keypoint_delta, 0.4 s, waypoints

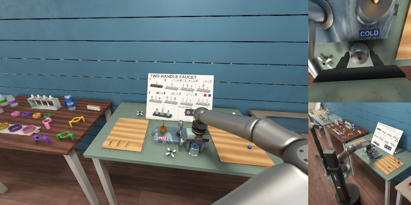R 227 557 472, 0 100 -1, 99 0 -12, 63. Base. Camera 594, 0 49 87, 100 0 0

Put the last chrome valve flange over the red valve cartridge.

R500501500540500495460501505 B500500500
